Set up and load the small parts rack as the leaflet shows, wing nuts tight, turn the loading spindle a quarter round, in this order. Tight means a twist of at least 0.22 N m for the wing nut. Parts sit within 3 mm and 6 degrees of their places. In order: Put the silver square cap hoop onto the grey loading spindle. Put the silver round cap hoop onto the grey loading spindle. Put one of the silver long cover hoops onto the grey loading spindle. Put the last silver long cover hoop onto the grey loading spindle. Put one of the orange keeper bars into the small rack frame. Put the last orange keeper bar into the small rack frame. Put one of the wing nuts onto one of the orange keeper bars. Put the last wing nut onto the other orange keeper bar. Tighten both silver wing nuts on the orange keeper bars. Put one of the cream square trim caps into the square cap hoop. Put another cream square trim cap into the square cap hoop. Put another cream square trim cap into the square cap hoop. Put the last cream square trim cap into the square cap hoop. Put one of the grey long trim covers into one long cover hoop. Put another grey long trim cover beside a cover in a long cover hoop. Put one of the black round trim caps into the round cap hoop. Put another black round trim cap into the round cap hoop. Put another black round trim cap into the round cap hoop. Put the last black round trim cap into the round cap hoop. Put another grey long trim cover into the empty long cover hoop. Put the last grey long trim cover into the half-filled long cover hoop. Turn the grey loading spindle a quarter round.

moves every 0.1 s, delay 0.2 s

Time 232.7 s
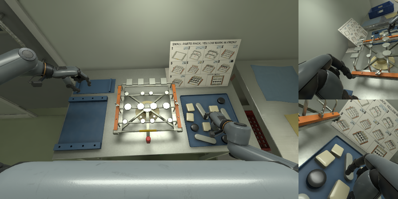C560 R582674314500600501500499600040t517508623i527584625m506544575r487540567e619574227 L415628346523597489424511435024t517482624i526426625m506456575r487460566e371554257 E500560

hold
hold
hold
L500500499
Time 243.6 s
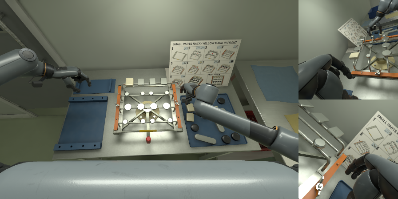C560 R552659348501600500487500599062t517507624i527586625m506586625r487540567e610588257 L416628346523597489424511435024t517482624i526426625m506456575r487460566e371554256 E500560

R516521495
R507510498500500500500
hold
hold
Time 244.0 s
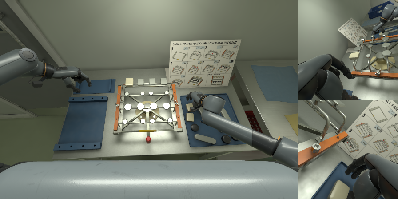C560 R563674345501600501486499599062t517507624i527586625m506586625r487540567e610590251 L416628346523597489424510435024t517482624i526426625m506456575r487460566e371554256 E500560

hold
R501504500t500501500i500499500m500499500
R501509501500499500500t500504500m500498500
R500512501t500501500m500499500
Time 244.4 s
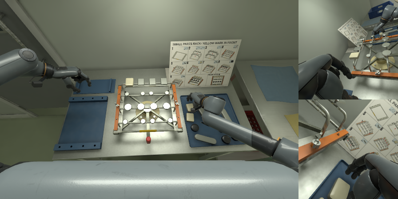C560 R563674345501600501486499599062t517507624i527586625m506586625r487540567e610590251 L416628346523597489424510435024t517482624i526426625m506456575r487460566e371554256 E500560

R499511501t500503500m500498500
R499507501t500499500m500501500
R500503502
R500502502m500501500
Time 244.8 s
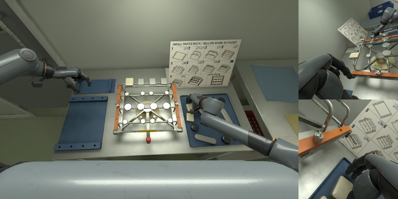C560 R563679345501600501485499599059t517509624i527585625m506585625r487540567e608592251 L416628346523597489424510435024t517482624i526426625m506456575r487460566e371554256 E500560

R500504500
R500505500
R500505500
hold
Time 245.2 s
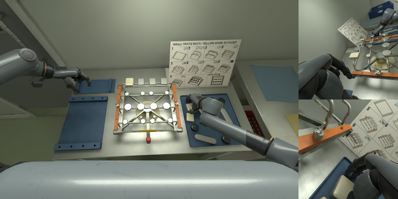C560 R563680346501600501485499599060t517509624i527585625m506585625r487540567e607593252 L416628346523597489424510435024t517482624i526426625m506456575r487460566e371554256 E500560

hold
Rt500503500i500498500m500497500
Rt500505500i500496500m500495500
hold
Rt500505500i500496500m500495500
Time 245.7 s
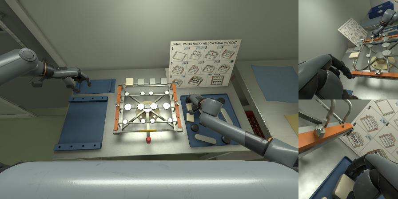C560 R563681346501600501485499599060t517509624i527585625m506585624r487540567e607594252 L416628346523597489424511435024t517482624i526426625m506456575r487460566e371554256 E500560

Rt500504500i500496500m500495500
Rt500499500i500495500m500499500
Rt500499500i500495500m500501500
Ri500499500
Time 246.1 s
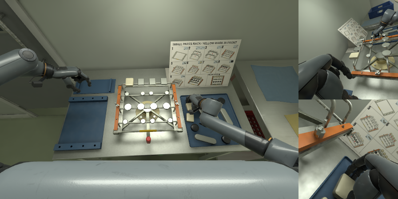C560 R563681346501600501485499599052t517512624i527581625m506580625r487540567e607594252 L416628346523597489424511435024t517482624i526426625m506456575r487460566e371554256 E500560

Rt500505500m500498500
Rt500509499i500498499m500495499r500500497
Rm500496499
R500495500i500496499m500496499r500500497e505494503
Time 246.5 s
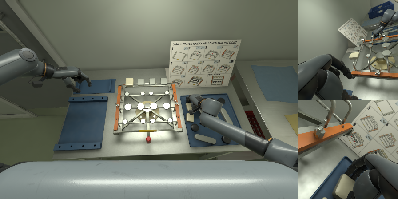C560 R563681346501600501485499599052t517512624i527580625m506580625r487540567e607594252 L416628346523597489424511435024t517482624i526426625m506456575r487460566e371554256 E500560

R498486501t501507500i500496500r500500497
R490470504r500500497
R482457506500501500500r500500497
R472449509
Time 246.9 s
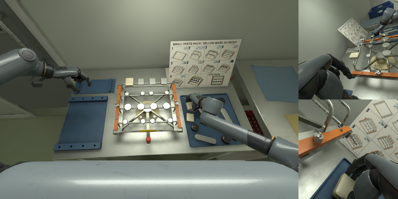C560 R562677346501600501485499599050t517513623i527579624m506579624r487540562e608592252 L416628346523597489424510435024t517482624i526426625m506456575r487460566e371553256 E500560

R466447510499501500500r500501498
R463447511499502500500
R461449512e493497527
R456459514500502500500r500501499e484504532
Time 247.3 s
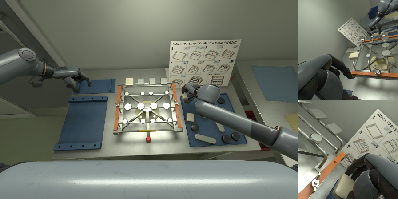C560 R550655350501600501487499599050t517513624i527579625m506579624r487541560e611587258 L416628346523597489424511435024t517482624i526426625m506456575r487460566e371553256 E500560

R451472515500502500500e473512535
R444486516499502500500e463518536
R439495518500502500500e454518538
R436500518500502500500e448515536
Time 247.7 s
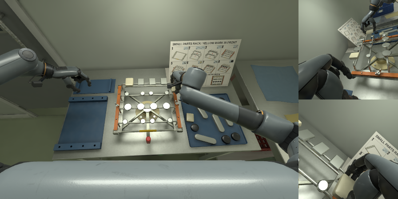C560 R530640356500600501490499600050t517513624i527579625m506579624r487542559e603589270 L416628346523597489424510435024t517482624i526426625m506456575r487460566e371553256 E500560

R436501518500503500500e445511533
R438501518500503500500e444506530
R442501516501502500500e447501525
R457502512501502500500e459498517
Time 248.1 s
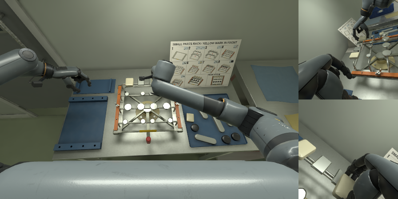C560 R504640364501600500494500600050t517513624i527579625m506579624r487542558e582596286 L416628346523597489424510435024t517482624i526426625m506456575r487460566e371553256 E500560

R471502508
R488502504
R497501501
hold
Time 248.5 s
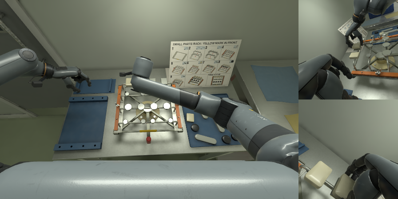C560 R487641369501600500497500600050t517513624i527579625m506579624r487542558e564595294 L416628346523597489424511435024t517482624i526426625m506456575r487460566e371553256 E500560

hold
hold
hold
R500502500
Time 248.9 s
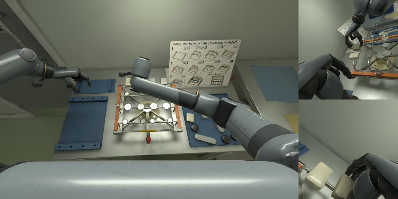C560 R486641369501600500497500600050t517513624i527579625m506579624r487542558e563596294 L416628346523597489424510435024t517482624i526426625m506456575r487460566e371554256 E500560

R501505500500499499500
R501507499
R500507499
R499508500
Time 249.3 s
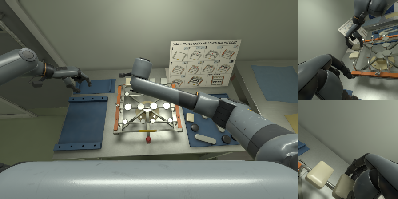C560 R487643369502600500496500600050t517513624i527579625m506579624r487542558e563596294 L416628346523597489424511435024t517482624i526426625m506456575r487460566e371554256 E500560

R499508500
R500505500
hold
hold
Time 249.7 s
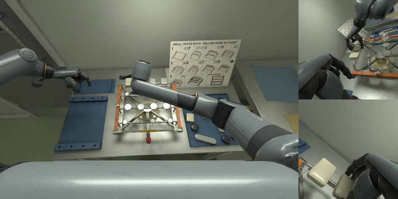C560 R487646369502600500496500600050t517513624i526579625m506579624r487542558e562596294 L416628346523597489424511435024t517482624i526426625m506456575r487460566e371554256 E500560

Rt500504500i500498500m500498500
R500499500t499500500i500499500m500499500
Rt500499500i500501500m500501500
Rt500498500i500502500m500502500
